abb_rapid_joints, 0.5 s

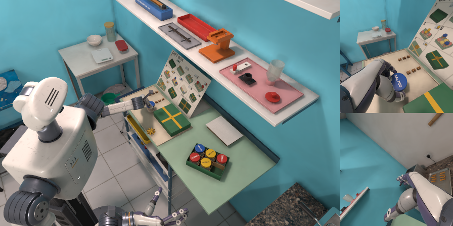R joints 9 16 -14 141 12 -49 98, 500 -82 428, 50 86 3, 86 -50 8, 96, tips 15 -12 123, 21 106 124, 4 106 125, -13 107 122, -28 104 102. L joints -37 21 45 109 -5 -72 117, 187 693 63, 42 35 -84, 64 -77 0, 40, tips 15 -9 125, 15 -83 125, 6 -43 74, -10 -41 66, -21 -39 59. Torso joints 889. Camera 562 -422 1248, -14 66 -74, 98 22 1
T_ROB_R: MoveAbsJ [8.6,16.2,-14.2,141.1,11.8,-49.0,98.3], vmax, fine, tool0;
T_ROB_R: g_MoveTo 96.0;
T_ROB_R: Set_thumb [14.9,-12.0,123.1];
T_ROB_R: Set_index [21.1,105.6,124.2];
T_ROB_R: Set_middle [3.9,106.3,125.3];
T_ROB_R: Set_ring [-12.5,106.7,121.6];
T_ROB_R: Set_little [-28.1,104.4,102.2];
T_ROB_L: MoveAbsJ [-37.1,21.4,45.4,108.8,-4.9,-71.9,117.4], vmax, fine, tool0;
T_ROB_L: g_MoveTo 39.6;
T_ROB_L: Set_thumb [14.9,-8.6,124.7];
T_ROB_L: Set_index [14.7,-83.1,125.4];
T_ROB_L: Set_middle [6.1,-43.4,74.3];
T_ROB_L: Set_ring [-9.9,-40.7,66.2];
T_ROB_L: Set_little [-21.1,-39.2,59.4];
Set_torso [888.6];

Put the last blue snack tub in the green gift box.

T_ROB_L: g_MoveTo 32.7;
T_ROB_L: Set_thumb [15.3,-13.6,124.2];
T_ROB_L: Set_index [15.3,-75.9,125.0];
T_ROB_L: Set_middle [6.2,-43.3,73.9];
T_ROB_L: Set_ring [-9.9,-40.7,65.2];
T_ROB_L: Set_little [-20.7,-39.3,59.1];
